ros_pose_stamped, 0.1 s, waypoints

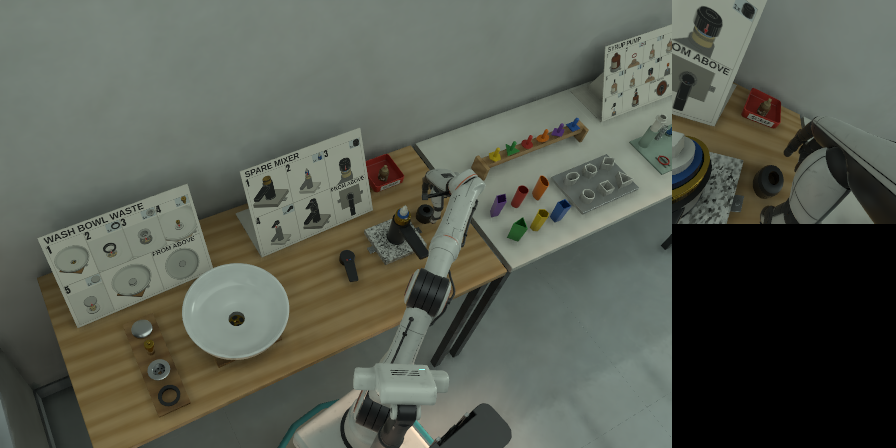R 484 -593 77, -1 0 -100, 87 -49 -1, 63, tips 22 9 176, 22 124 178, 9 62 105, -14 57 94, -31 55 84. Base. Camera -216 595 1752, 40 -43 -81, -62 -78 11
pose: {position: {x: 0.4844, y: -0.5934, z: 0.0773}, orientation: {x: -0.864, y: -0.503, z: 0.003, w: 0.004}}
gripper: {position: 0.0628}
thumb: {thumb_x: 0.0216, thumb_y: 0.0088, thumb_z: 0.1762}
index: {index_x: 0.0215, index_y: 0.1239, index_z: 0.1780}
middle: {middle_x: 0.0088, middle_y: 0.0618, middle_z: 0.1051}
ring: {ring_x: -0.0137, ring_y: 0.0573, ring_z: 0.0937}
little: {little_x: -0.0306, little_y: 0.0555, little_z: 0.0844}
base: {forward: 0.0000, left: 0.0000, turn_left: 0.000}

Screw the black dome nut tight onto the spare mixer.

pose: {position: {x: 0.4851, y: -0.5930, z: 0.0772}, orientation: {x: -0.865, y: -0.502, z: -0.001, w: 0.000}}
gripper: {position: 0.0626}
thumb: {thumb_x: 0.0217, thumb_y: 0.0092, thumb_z: 0.1762}
index: {index_x: 0.0216, index_y: 0.1233, index_z: 0.1779}
middle: {middle_x: 0.0092, middle_y: 0.0618, middle_z: 0.1053}
ring: {ring_x: -0.0138, ring_y: 0.0575, ring_z: 0.0937}
little: {little_x: -0.0303, little_y: 0.0557, little_z: 0.0842}
base: {forward: -0.0001, left: -0.0008, turn_left: 0.000}
